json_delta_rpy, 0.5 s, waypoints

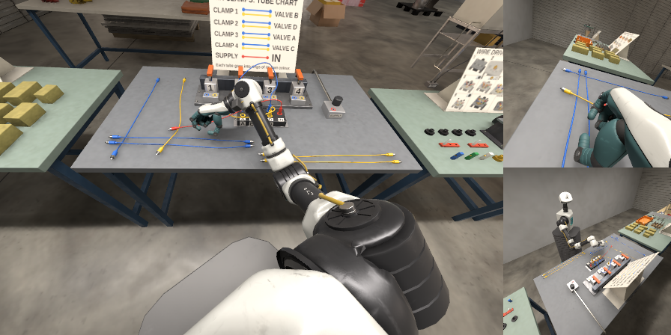R 565 -204 58, -5 45 -89, 73 62 28, 13, tips 17 27 106, 17 67 108, 7 43 74, -10 40 66, -21 39 60. Base. Camera 102 -50 503, 43 -38 -82, -59 -80 6

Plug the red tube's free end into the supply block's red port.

{"arm": {"position": {"x": 78.1, "y": 12.8, "z": -12.3}, "rotation": {"roll": -0.1, "pitch": 11.6, "yaw": -31.1}, "thumb": {"thumb_x": 0.0, "thumb_y": -0.6, "thumb_z": 0.6}, "index": {"index_x": 0.0, "index_y": -0.1, "index_z": 0.0}, "middle": {"middle_x": 0.0, "middle_y": 0.0, "middle_z": 0.1}, "ring": {"ring_x": 0.0, "ring_y": 0.2, "ring_z": 0.0}, "little": {"little_x": 0.2, "little_y": 0.0, "little_z": 0.1}}, "base": {"forward": -0.1, "left": 0.2, "turn_left": 0.0}}
